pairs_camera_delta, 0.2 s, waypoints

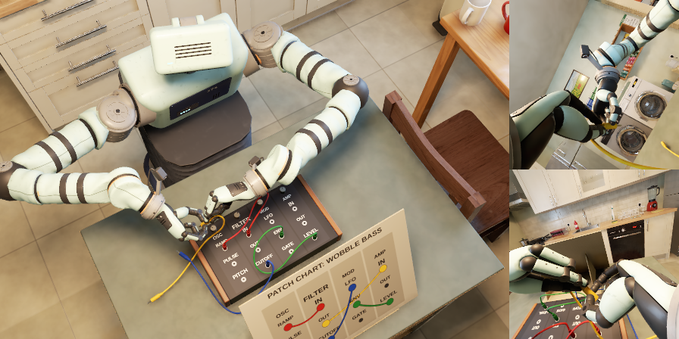R -109 126 1279, 84 2 55, 22 90 -38, 1, tips 15 28 91, 16 46 92, 5 38 53. L -99 111 1259, -46 78 43, 75 8 66, 0, tips 12 -32 105, 13 -47 106, 6 -37 55. Base. Camera 1414, -2 -45 -89

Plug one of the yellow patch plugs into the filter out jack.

R: position x=+0 y=+0 z=+0 rotation rx=-0.1 ry=-0.1 rz=+0.1 grip=+2 thumb thumb_x=+0 thumb_y=-2 thumb_z=+0 index index_x=+0 index_y=+1 index_z=+0 middle middle_x=+0 middle_y=+0 middle_z=+0 | L: position x=+0 y=+0 z=+0 thumb thumb_x=+1 thumb_y=-9 thumb_z=-3 index index_x=+1 index_y=+9 index_z=-3 middle middle_x=+0 middle_y=+0 middle_z=+0 | base forward=+0 left=+0 turn_left=+0.0
